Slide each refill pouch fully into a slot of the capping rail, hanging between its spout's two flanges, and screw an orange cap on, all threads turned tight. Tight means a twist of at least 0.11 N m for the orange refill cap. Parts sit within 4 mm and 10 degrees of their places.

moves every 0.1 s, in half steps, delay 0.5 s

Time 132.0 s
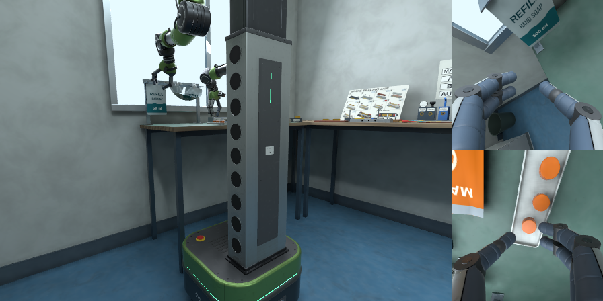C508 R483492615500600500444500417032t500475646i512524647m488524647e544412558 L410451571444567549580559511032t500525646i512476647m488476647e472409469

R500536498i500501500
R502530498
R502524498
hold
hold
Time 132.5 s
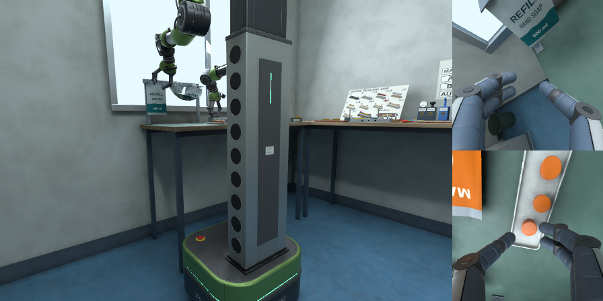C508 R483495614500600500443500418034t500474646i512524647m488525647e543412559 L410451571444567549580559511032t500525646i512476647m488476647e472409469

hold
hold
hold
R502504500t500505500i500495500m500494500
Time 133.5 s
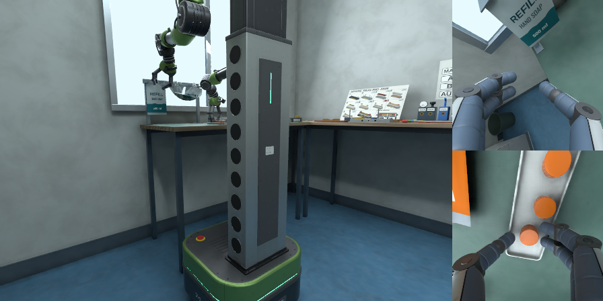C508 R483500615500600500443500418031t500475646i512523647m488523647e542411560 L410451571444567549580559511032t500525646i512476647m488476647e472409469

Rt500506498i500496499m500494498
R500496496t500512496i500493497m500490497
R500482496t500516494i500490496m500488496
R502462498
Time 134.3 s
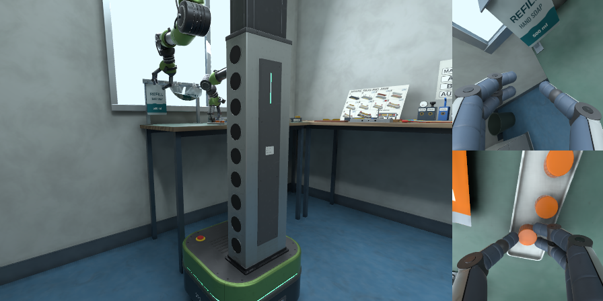C508 R483500615500600500443500418018t500480645i512515646m488516647e542412559 L410451571444567549580559511032t500525646i512476647m488476647e472409469

R466394538484470499500
R457390546488468503500
R455390550490466505500
R455390550494464506500
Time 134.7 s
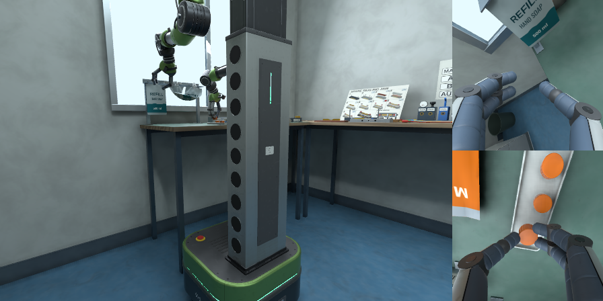C508 R482491615500600498445499416017t500481644i512515646m488516647e543412559 L410451571444567549580559511032t500525646i512476647m488476647e472409469

R455390552496462506500
R455392552498462506500
R455392552500460508500
R455394552504458508500
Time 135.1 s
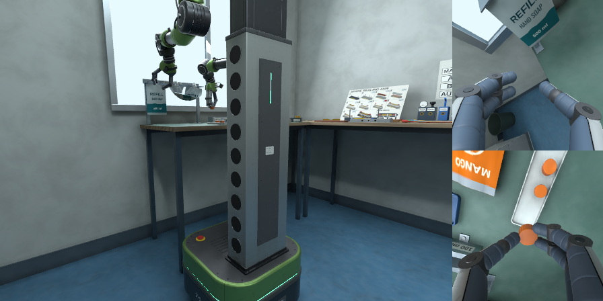C508 R476473621501599490461491408017t500481644i512515646m488516647e538411562 L409451571444567549580559511032t500525646i512476647m488476647e472409469

R455396553506458508500
R455400553508458506500
R455406553510458507500
R457416554510456505500
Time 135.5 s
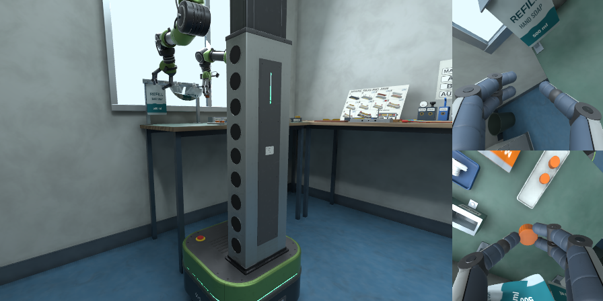C508 R468454631500599487482488402017t500481644i512515646m488516647e531409569 L410451571444567549580559511032t500525646i512476647m488476647e473409469

R455428555510456505500
R453444557510456503500
R453458559510458501500
R457472556508462500500
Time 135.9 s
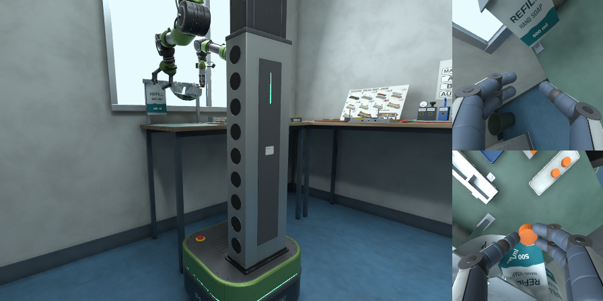C508 R460436640499600490508491401017t500481644i512515646m488516647e524406576 L410451571444567549580559511032t500525646i512476647m488476647e473409469

R461484550506466500500
R472494536504474500500
R481498525504482500500
R489498513
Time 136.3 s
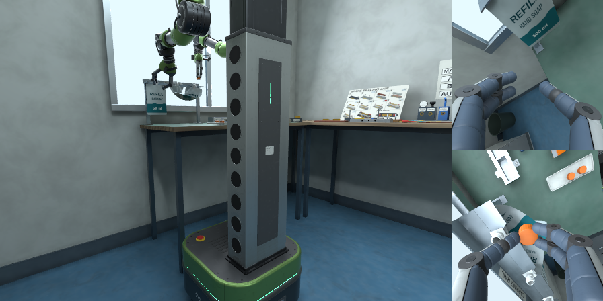C508 R452425650499600496534496406017t500481644i512515646m488516647e516402584 L410451571444567549580559511032t500525646i512476647m488476647e473409469

R498500504502496500500
R500498500
hold
hold
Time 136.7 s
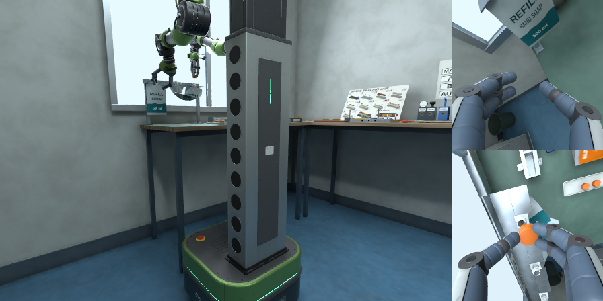C508 R445422659500600499551499414017t500481644i512515646m488516647e512398589 L409451571444567549580559511032t500525646i512476647m488476647e473409469

R502518496500496502500
R504536494500492502500
R506546494500490500500
R504542496500492500500
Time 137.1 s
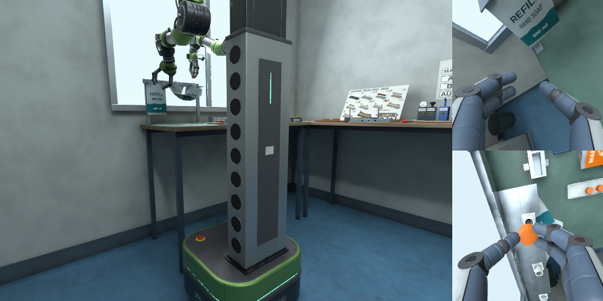C508 R444422660500600500554500416017t500481644i512515646m488516647e512398590 L410451571444567549580559511032t500525646i512476647m488476647e473409469

R502532496
R502526498
R500520498
R500518498
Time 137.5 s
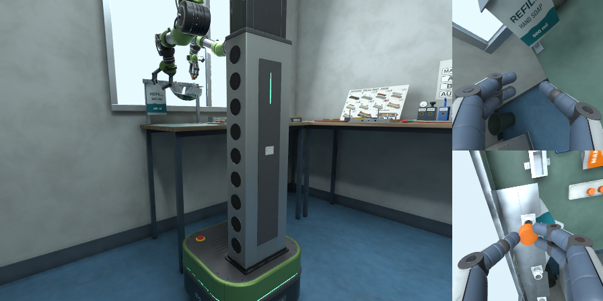C508 R444427660500600500557500418017t500481644i512515646m488516647e514399588 L410451571444567549580559511032t500525646i512476647m488476647e473409469

R500510498500514502500
R502504498500534500500
R502504498500566500500
R500504498500594500500
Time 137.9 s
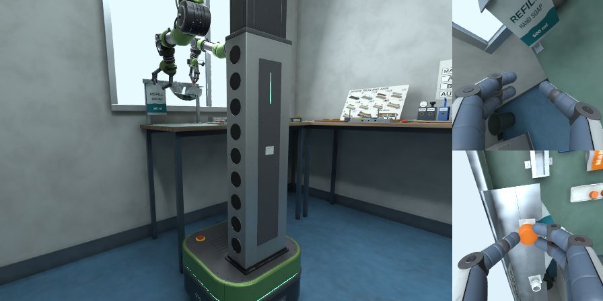C508 R444432660500600500558500419017t500481644i512515646m488516647e515400588 L410451571444567549580559511032t500525646i512476647m488476647e473409469

R500504498500612500500
R500502498500618500500
R500502498500620498500
R500502498502620498500
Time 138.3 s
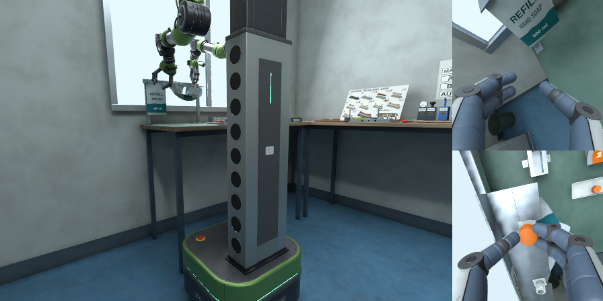C508 R445433660500600500544500410017t500481645i512515646m488516647e514400587 L410451571444567549580559511032t500525646i512476647m488476647e473409469

R500502500502622498500
R500502500502618498500
R500502500500600498500
R500502500500574498500
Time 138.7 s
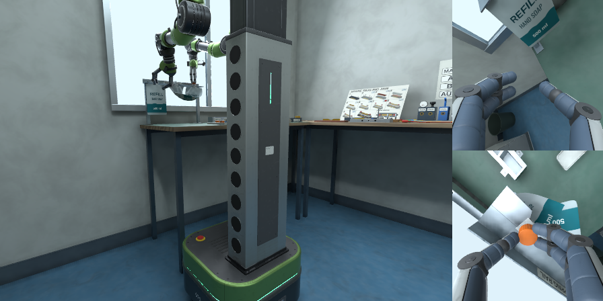C508 R445433659499600499479499402017t500481645i512515646m488515647e507396589 L410451571444567549580559511032t500525646i512476647m488476647e473409469

R500502500500544498500
hold
R502502500500508500500
hold
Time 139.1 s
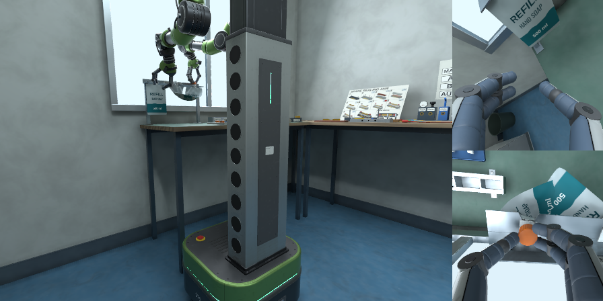C508 R444433659499600500422499437017t500481645i512515646m488515646e498388595 L410451571444567549580559511032t500525646i512476647m488476647e473409469

hold
R500502500500496500500t500510497i500493498m500490496
R500502500500490500500t500503499i500497499m500497499
R502502500500478500500t500499500i500501500m500501500
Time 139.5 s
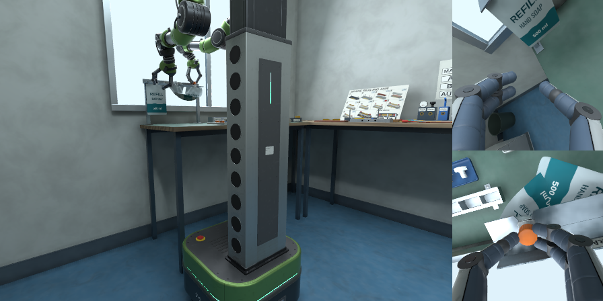C508 R444433659500600500412500453017t500481645i512515646m488515646e496385597 L410451571444567549580559511032t500525646i512476647m488476647e473409469

R502502500500464500500t500498500i500502500m500502500
R502504500500438500500t500497500i500503500m500504500
R502502498500414500500t500497500i500504500m500504500
R502500498502396500500t500495500i500508500m500508500 L502498498
R504498496502388502500
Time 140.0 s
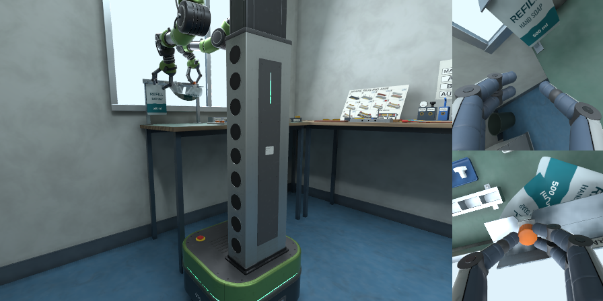C508 R444433660500600500413500450019t500480645i512515646m488515646e497385597 L410451571444567549580559511032t500525646i512476647m488476647e473409469

R504498498502386502500t500499500
R504500498502386500500
R502500500502388500500
R502502500502390500500i500500501
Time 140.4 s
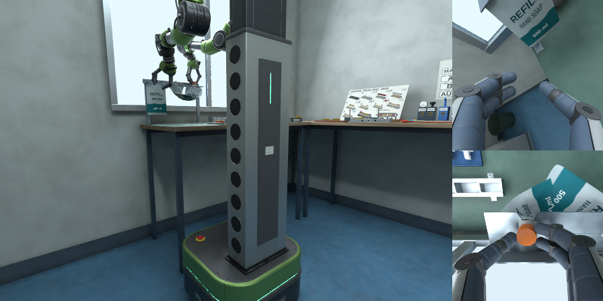C508 R444434660500600499438499422026t500476645i512519646m488519647e502391592 L409451571444567549580559511032t500525646i512476647m488476647e473409469

R502500500500402502500
R502500498500420502500
R502498500502450502500
hold
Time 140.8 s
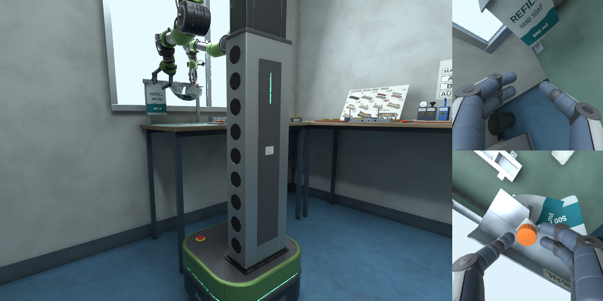C508 R444434659500600500501500400034t500474645i512525646m488525647e510398588 L410451571444567549580559511032t500525646i512476647m488476647e473409469

hold
R502498498
hold
hold
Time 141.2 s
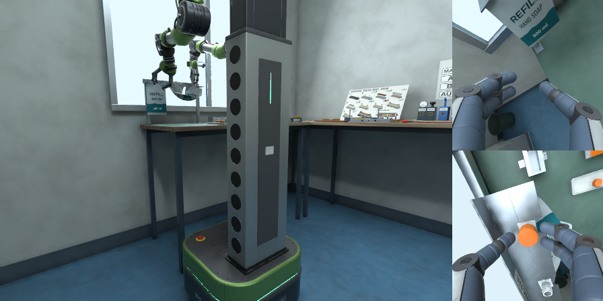C508 R444434660500600500553500415034t500474645i512525647m488525647e515400587 L409451571444567549580559511032t500525646i512476647m488476647e473409469

hold
R502498498500504500500t500504501i500494500m500495500
R502498498498508500500
R500498498498508500500t500504500i500494500m500495500
R500498498500512500500i500499500m500498500
R502500498500530500500t500506498i500496498m500497499
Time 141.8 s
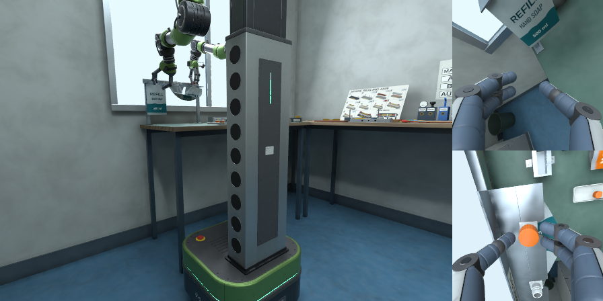C508 R444435660499600501558501419034t500474645i512525647m488525647e515400587 L409451571444567549580559511032t500525646i512476647m488476647e473409469

R502500498500556500500t500511497i500491497m500493498
R502500500500582500500t500516494i500487495m500488496
R502498498500596498500t500512495i500489496m500491497
R502498498500604498500t500512495i500488496
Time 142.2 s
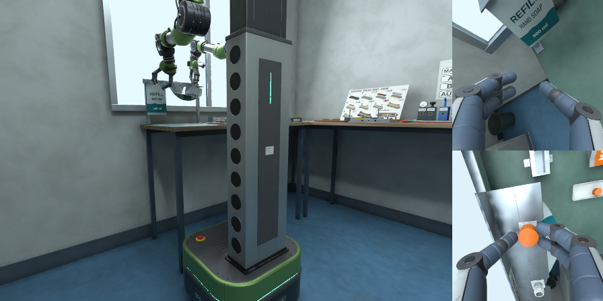C508 R444434660499600500554500416025t500478645i512520647m488520647e515400587 L410451571444567549580559511032t500525646i512476647m488476647e473409469

R500498498500606500500t500509497i500490497m500494498
R500498498502606500500t500508498i500492498m500496499
R500498498502606500500t500509497i500491497m500494498
R500498498500606498500t500510496i500490497
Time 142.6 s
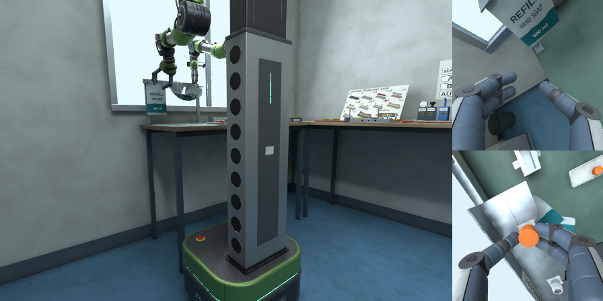C508 R444435660499600499517500401018t500482644i512518646m488516645e511399587 L410451571444567549580559511032t500525646i512476647m488476647e473409469

R500498500500602500500t500512496i500489497m500493498
R500498500500588500500t500511496i500490497
R502498498500568500500m500494498
R502498498498540500500
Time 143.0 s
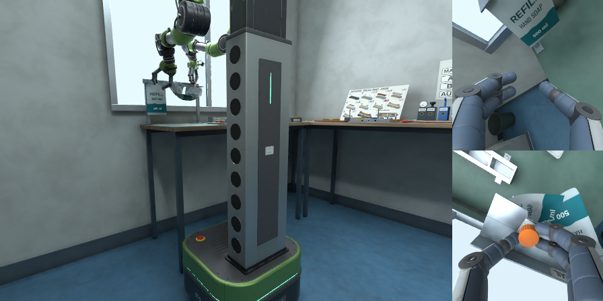C508 R445435660499600500456500410018t500482644i512518646m488516645e504393591 L410451571444567549580559511032t500525646i512476647m488476647e473409469

R500498498498518500500t500510497i500491497m500495498
R500498498t500507498i500492498m500496499
Rt500506498i500494498m500498499
Rt500506498
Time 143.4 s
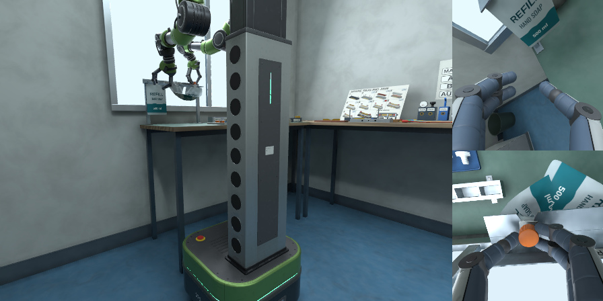C508 R445435660500600501416500446018t500482644i512518646m488516645e497386596 L409451571444567549580559511032t500525646i512476647m488476647e473409469

hold
hold
R500498498500496500500t500503499i500497499m500499499
R502498498500490500500t500501500i500500501m500500501
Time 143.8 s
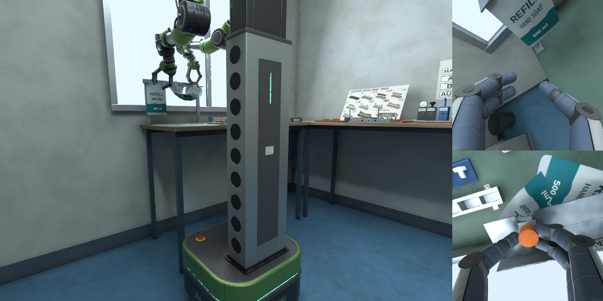C508 R444435660500600500412500453019t500481645i512518646m488516645e496385597 L410451571444567549580559511032t500525646i512476647m488476647e473409469

R502498498500480500500t500499500i500502500m500502500
R502498498500466500500t500498500i500503500m500503500
R500500498500438500500t500496500i500504500m500504500
R502500498502412502500t500496500i500504500m500504500
R502498498502394502500m500503500
R504498496502390500500i500502500m500503500
R504498498502388500500t500499500i500502500m500503501
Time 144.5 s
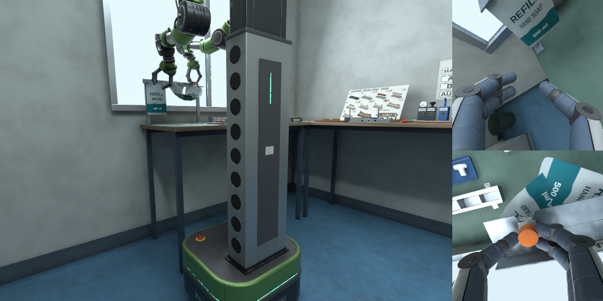C508 R444435660500600500415500447022t500479645i512519647m488517646e497386596 L409451571444567549580559511032t500525646i512476647m488476647e473409469

R504500498502388500500t500499500
R502500500500386500500m500502501
R502498500500390500500
R502498500502402502500
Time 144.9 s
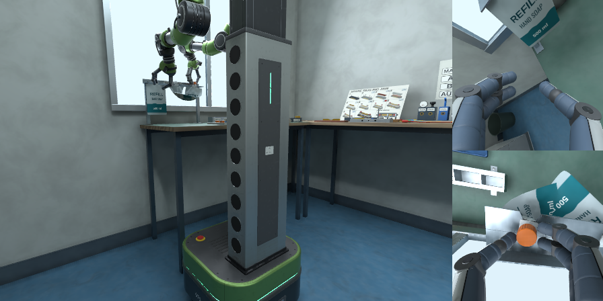C508 R444435660499600500452499412030t500475645i512523646m488521646e504393591 L409451571444567549580559511032t500525646i512476647m488476647e473409469

R502498498502420502500m500501500
R502498498502450502500
hold
hold
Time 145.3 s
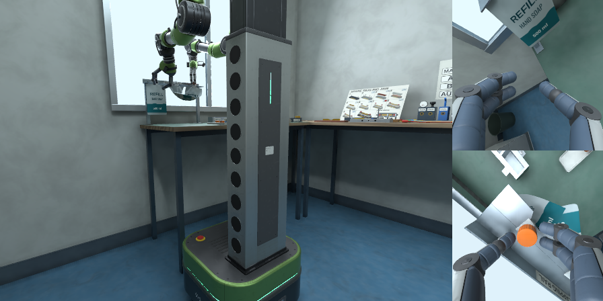C508 R444435660500600499517499401033t500474645i512525647m488524647e512399587 L409451571444567549580559511032t500525646i512476647m488476647e473409469

hold
hold
R502498498500504500500t500504500i500495500m500495500
R502498498500508500500
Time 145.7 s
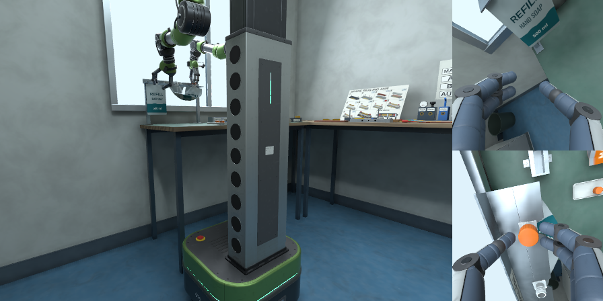C508 R444435660500600500557501418033t500474645i512525647m488525647e515400587 L410451571444567549580559511032t500525646i512476647m488476647e473409469

R502498498500508500500t500504500i500495500m500495500
R502498500500512500500t500504500i500496500m500495500
R502500500500530500500t500504499i500497499m500497499
R502500498498556500500t500502500i500498500m500498500
R502500498500582500500t500503499i500497499m500497499
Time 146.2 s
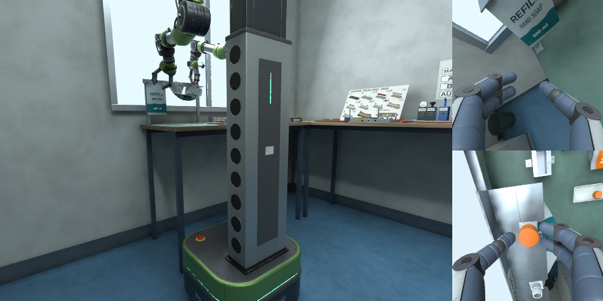C508 R444435660499600500557501418030t500476645i512523647m488523647e515400587 L409451571444567549580559511032t500525646i512476647m488476647e473409469

R500498498500596500500t500506498i500495498m500495498
R500498498500604500500t500509497i500493498m500493498
R500498500500606500500m500494498
R500498500500606500500t500509497m500494498
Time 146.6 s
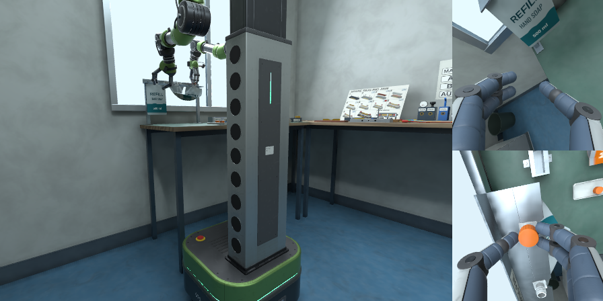C508 R444435660499600500547500412021t500480645i512519646m488518646e514400587 L410451571444567549580559511032t500525646i512476647m488476647e473409469

R502498500500606498500t500510497i500493498m500494498
R502498498500606498500i500492498m500493498
R500498498500602498500t500509497m500494498
R500498498500588500500t500508497i500493498
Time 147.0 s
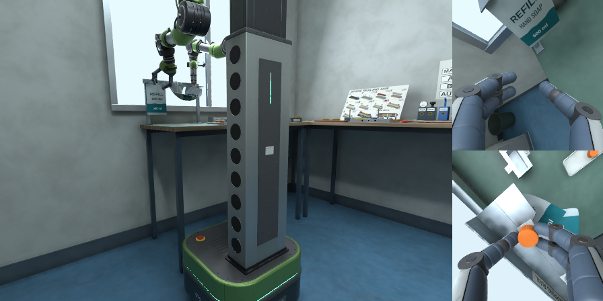C508 R444435660499600499493499400019t500481645i512517646m488516646e508396589 L409451571444567549580559511032t500525646i512476647m488476647e473409469

R500498498500568500500m500495499
R502498498500540500500t500507498i500494498m500496499
hold
R502498498500506500500t500505498i500496499m500497499
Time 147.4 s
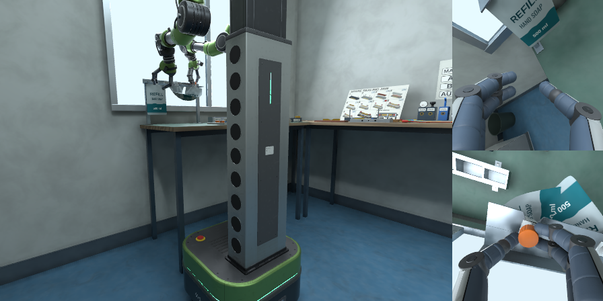C508 R445435660499600500436499423018t500482645i512517646m488516646e500389594 L410451571444567549580559511032t500525646i512476647m488476647e473409469

Rt500504499i500497499m500498499
hold
R500498498500498500500t500503499i500498499m500499499
R500498498500494500500t500501500i500499500m500499500
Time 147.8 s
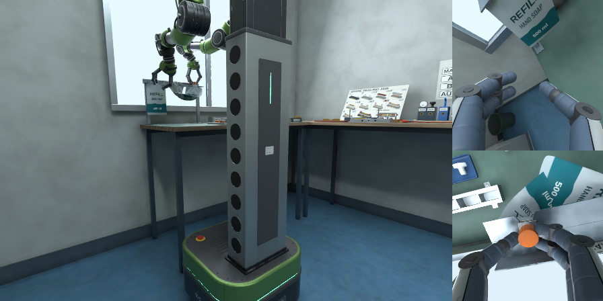C508 R445435660500600500412500452018t500481645i512517646m488516646e496385597 L409451571444567549580559511032t500525646i512476647m488476647e473409469

R500498498500490500500t500499500i500501500m500501500
R502498498500480500500t500498500i500502500m500502500
R502498498500466500500t500497500i500503500m500504500
R502500498500438502500t500496500i500505500m500505500
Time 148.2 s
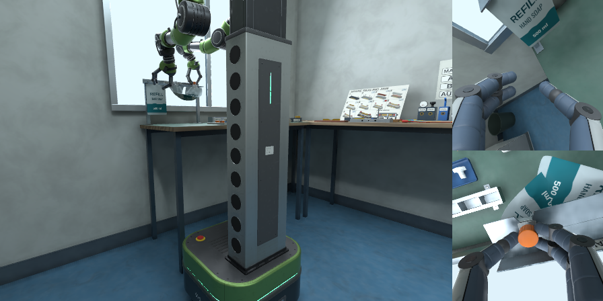C508 R445435660500600500411500454019t500481645i512517646m488516646e496385597 L409451571444567549580559511032t500525646i512476647m488476647e473409469

R502500498500412502500t500495500i500505500m500506500
R502500498500394500500t500497500i500504500m500505500
R502498498502388500500
R502498498502388500500
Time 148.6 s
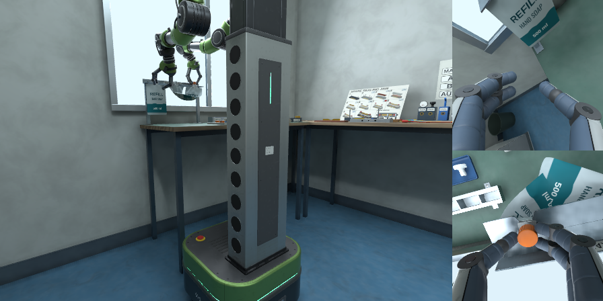C508 R444435660500600500415500447023t500478645i512519646m488517646e497386596 L409451571444567549580559511032t500525646i512476647m488476647e473409469

R504498498502388502500
R504498498502388502500
R504498500502390502500
R502498500502402500500
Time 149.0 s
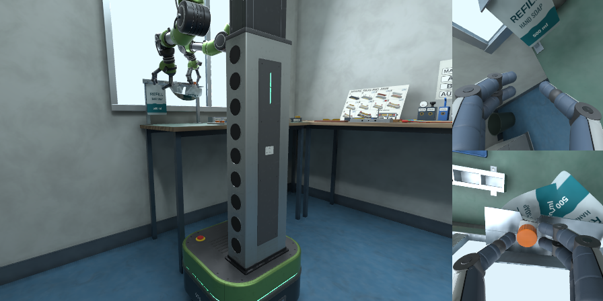C508 R444435660500600499452499412033t500474645i512524646m488523646e504393591 L409451571444567549580559511032t500525646i512476647m488476647e473409469

R502498500502420500500
R502498498500450500500
R502500498500474500500
hold
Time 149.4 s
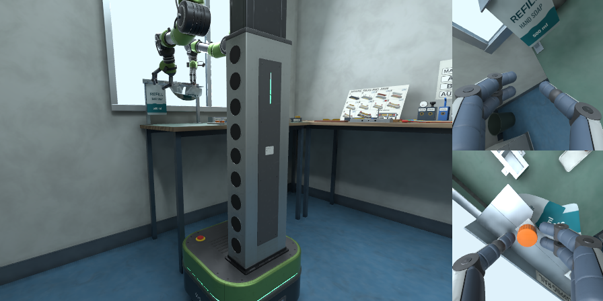C508 R444435660500600500517500401033t500474645i512524646m488524646e512399587 L409451571444567549580559511032t500525646i512476647m488476647e473409469

hold
hold
R502498498500506500500t500504500i500496500m500497500
R502498498500510500500t500505500m500496500
